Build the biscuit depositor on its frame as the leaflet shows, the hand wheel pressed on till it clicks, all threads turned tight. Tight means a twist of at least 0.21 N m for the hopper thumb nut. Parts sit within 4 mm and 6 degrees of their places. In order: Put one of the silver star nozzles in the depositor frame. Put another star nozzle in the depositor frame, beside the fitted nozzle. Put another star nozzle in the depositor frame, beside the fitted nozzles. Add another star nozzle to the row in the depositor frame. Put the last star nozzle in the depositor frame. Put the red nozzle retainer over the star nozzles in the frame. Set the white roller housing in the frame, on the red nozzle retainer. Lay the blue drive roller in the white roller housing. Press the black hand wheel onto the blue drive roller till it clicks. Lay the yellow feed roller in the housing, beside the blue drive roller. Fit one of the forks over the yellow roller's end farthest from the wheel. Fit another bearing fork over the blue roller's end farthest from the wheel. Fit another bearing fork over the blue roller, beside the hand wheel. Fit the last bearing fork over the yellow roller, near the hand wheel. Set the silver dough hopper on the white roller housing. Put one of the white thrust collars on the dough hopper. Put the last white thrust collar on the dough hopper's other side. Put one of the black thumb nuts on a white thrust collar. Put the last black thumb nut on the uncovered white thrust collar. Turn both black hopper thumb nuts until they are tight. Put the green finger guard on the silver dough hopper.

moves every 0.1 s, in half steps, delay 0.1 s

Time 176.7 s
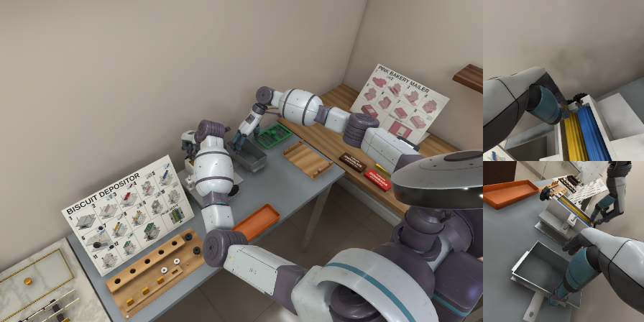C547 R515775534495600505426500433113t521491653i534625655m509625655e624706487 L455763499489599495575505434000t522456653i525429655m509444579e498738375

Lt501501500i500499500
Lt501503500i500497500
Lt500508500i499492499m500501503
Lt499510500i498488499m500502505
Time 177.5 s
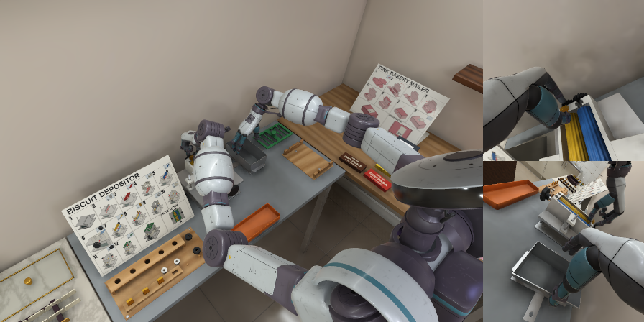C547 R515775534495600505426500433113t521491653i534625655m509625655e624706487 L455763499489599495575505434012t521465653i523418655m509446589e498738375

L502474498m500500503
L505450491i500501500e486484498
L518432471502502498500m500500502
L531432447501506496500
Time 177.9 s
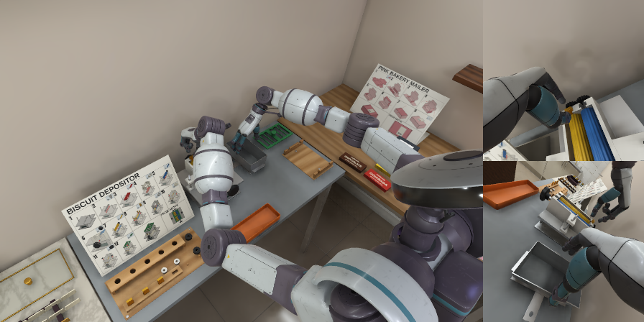C547 R515775534495600505426500433113t521491653i534625655m509625655e624706487 L456756498489599495575505434011t521464653i523419655m509446592e497736374

L547454427501508494500e477528447
L553474414501508492500e462524427
L556492406501508490500e465528418
L553496404501508490500e477534420
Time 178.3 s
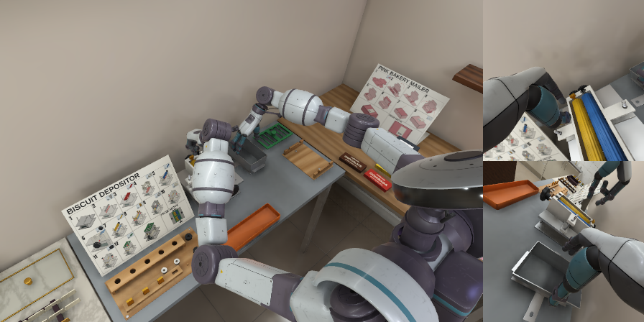C547 R515775534495600505426500433113t521491653i534625655m509625655e624706487 L466747482492600498571504430011t521464653i523420655m509446593e491741363

L547504401499508490500
L534508396499508492500
L518512393499506492500
L501520391499504492500
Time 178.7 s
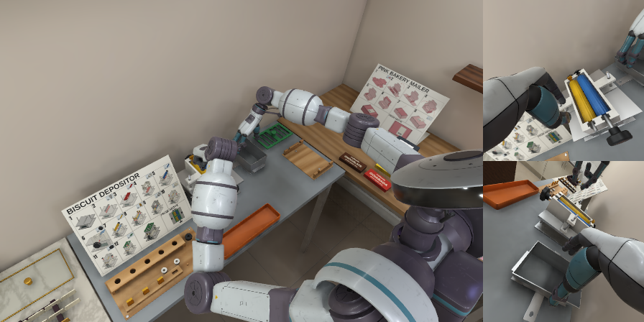C547 R515775534495600505426500433113t521491653i534625655m509625655e624706487 L475747461497600500567502426011t521464653i523420655m509446593e487749344

L485528393
L472532397
L462534402e487508389
L456536403
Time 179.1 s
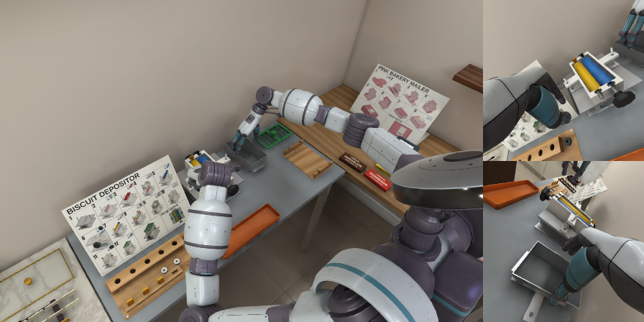C547 R515775534495600505426500433113t521491653i534625655m509625655e624706487 L470754436499600500566501425011t521464653i523420655m509446593e484755316

L456536403
L456536403
L456534403
L456534403
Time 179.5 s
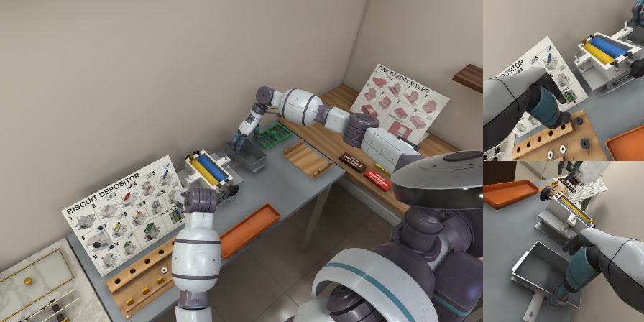C547 R515775534495600505426500433113t521491653i534625655m509625655e624706487 L462760417500600500566500425011t521464653i523420655m509446593e484755297

L457536405
L457536405
L456534403
L456534403
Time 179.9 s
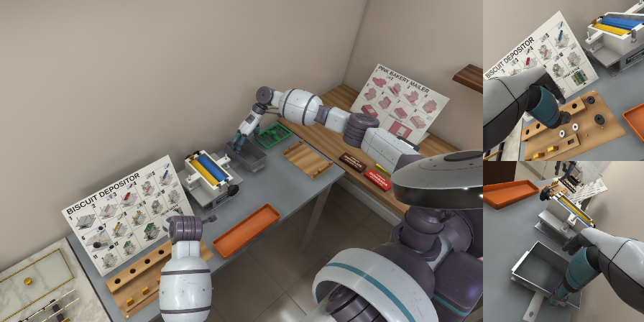C547 R515775534495600505426500433113t521491653i534625655m509625655e624706487 L453768397500600499566500425011t521464653i523420655m509446593e486751273

L456534403
L459538407
L465554420500500500500
L472570439
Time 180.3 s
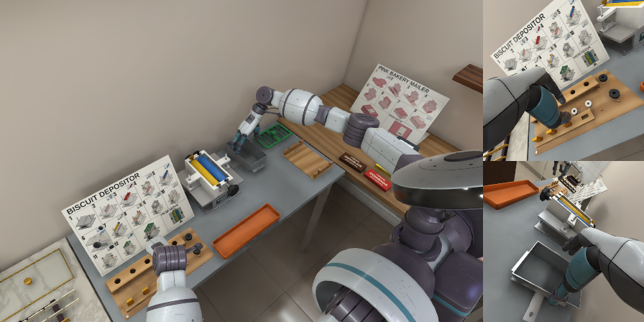C547 R515775534495600505426500433113t521491653i534625655m509625655e624706487 L444775377500600499566500425011t521464653i523420655m509446593e490743250

L483566466
L492548487500500500500
L500528498
hold
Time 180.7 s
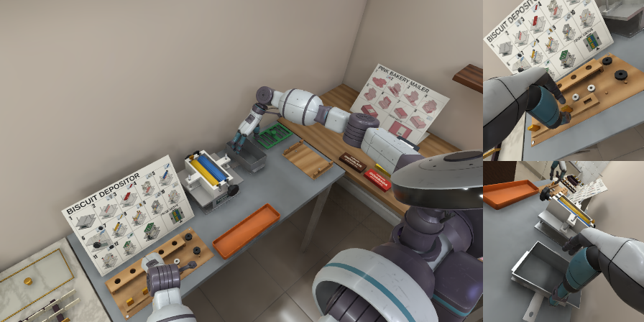C547 R515775534495600505426500433113t521491653i534625655m509625655e624706487 L441788370500600500566500425011t521464653i523420655m509446593e496743243

hold
hold
Lt500497500i500502500
Lt500495500i501504500
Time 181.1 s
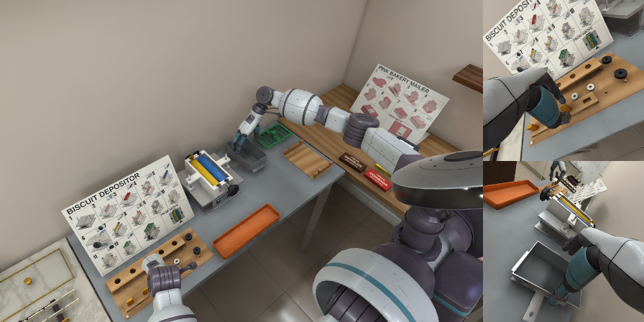C547 R515775534495600505426500433113t521491653i534625655m509625655e624706487 L441788370500600500566500425011t521464653i523420655m509446593e496743243

Lt500495500
Lt500495500i501504500
Lt500496500i500504500
Lt500496500i500504500
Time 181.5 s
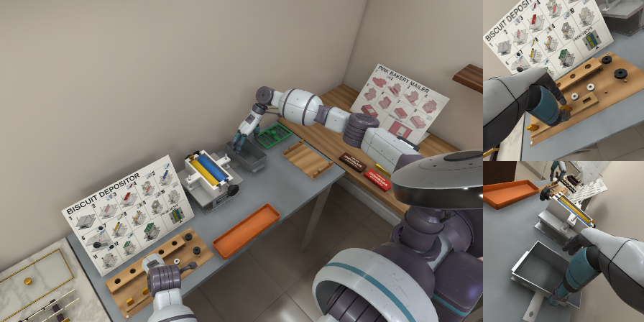C547 R515775534495600505426500433113t521491653i534625655m509625655e624706487 L441788370500600500566500425002t522458653i524424655m509446593e496743243

Lt500496500i500504500
Lt499496500i500504500
Lt500495500i501504500
Lt500498499i500502499
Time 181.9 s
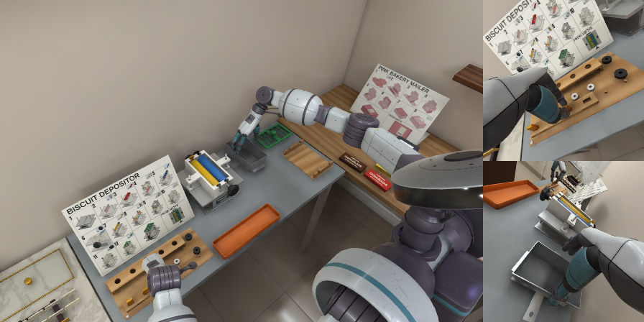C547 R515775534495600505426500433113t521491653i534625655m509625655e624706487 L441788370500600500566500425000t521454654i524428655m509446593e496743243

Lt501495498i501505498m500500498
Lt501492497i501509497m500501496
hold
Lt501492497m500500496
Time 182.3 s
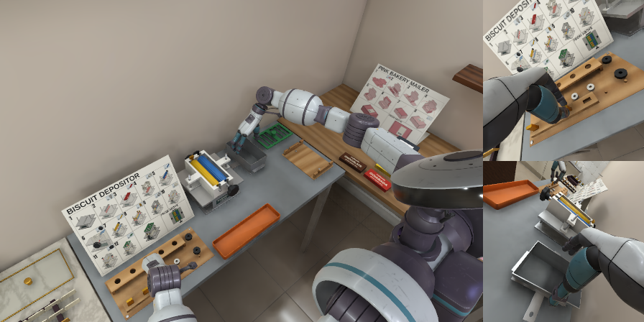C547 R515775534495600505426500433113t521491653i534625655m509625655e624706487 L441788370500600500566500425000t522453653i524429655m509446590e496743243

L500486500m500500496
L500462502m500500496
L506436515m500500496
L517422536
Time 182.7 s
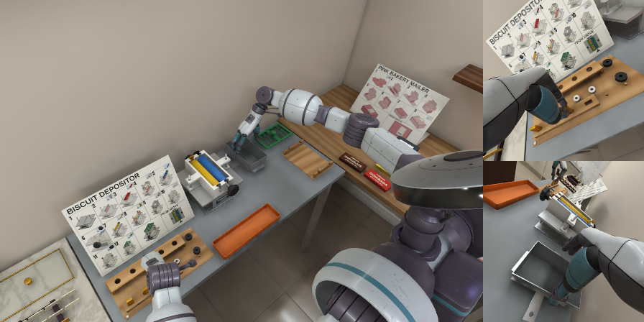C547 R515775534495600505426500433113t521491653i534625655m509625655e624706487 L441783371500600500566500425000t521453653i524429655m509446585e495742243

L526426559m500500496
L535442580
L541458591
L544466597m500499498
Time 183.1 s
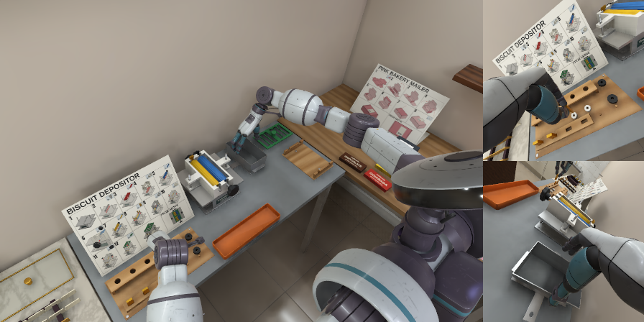C547 R515775534495600505426500433113t521491653i534625655m509625655e624706487 L448768387500600499566500425000t521453652i524429655m509446581e487745259

L542468597
L543470595
L543470595
L544470597
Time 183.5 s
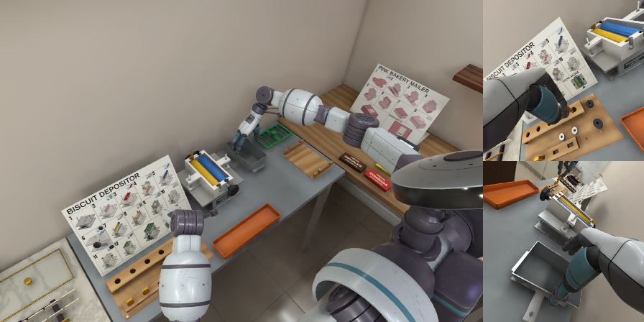C547 R515775534495600505426500433113t521491653i534625655m509625655e624706487 L456763405500600499566499425000t521453652i524429655m509445579e484750276

L544468597
L543470595
L543470595
L543470595
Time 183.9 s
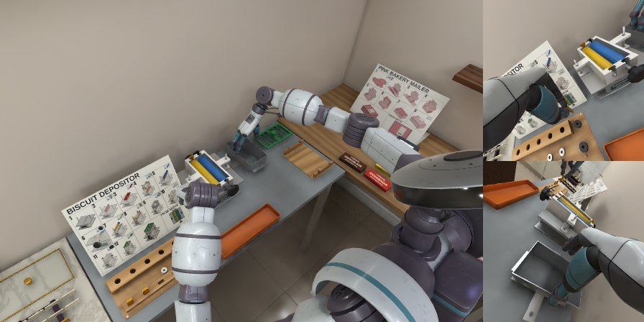C547 R515775534495600505426500433113t521491653i534625655m509625655e624706487 L466756425500600499566499425000t521453652i524429655m509445579e483754301

L541470595
L540472598
L534476600
L522478604
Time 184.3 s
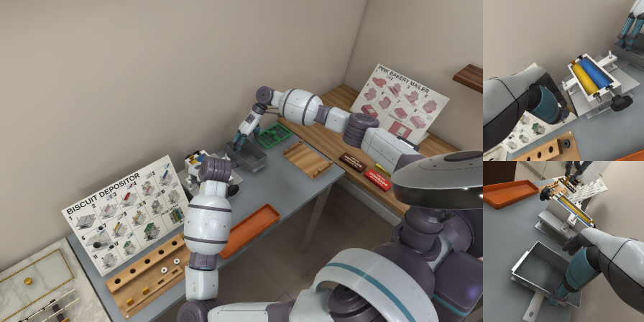C547 R515775534495600505426500433113t521491653i534625655m509625655e624706487 L474750446500600499566499425000t521453652i524429655m509445579e484753325

L510484604502498502500
L498492605502496502500
L486500605502496502500
L476504604505496503500e512466575
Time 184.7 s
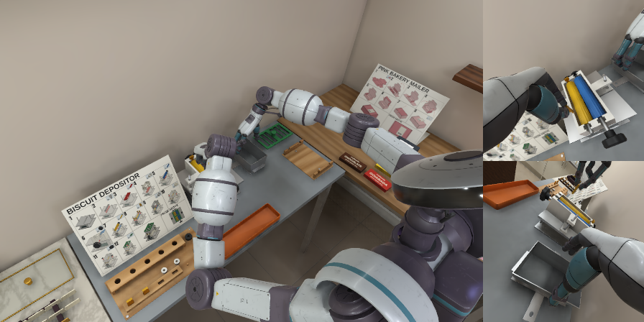C547 R515775534495600505426500433113t521491653i534625655m509625655e624706487 L475747472500600499568499427000t521453652i524429655m509445579e489746352

L465508602505496503500
R500500500 L461510598505494503500t502492498i501509497m500499499
L461512596
L463512596505496503500
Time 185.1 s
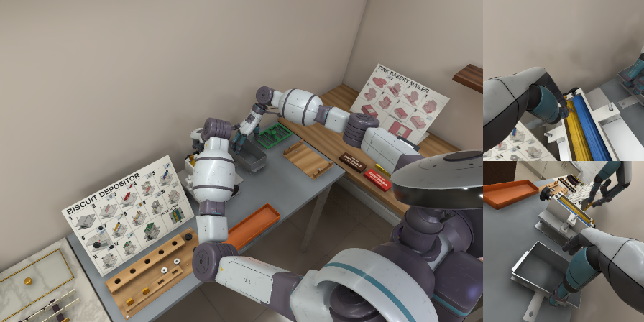C547 R515775534495600505426500433113t521491653i534625655m509625655e624706487 L469749491499600500570501429000t521453653i524429655m509445579e491740364

L468514579506496503500
L478522549
L487524520
L495514505
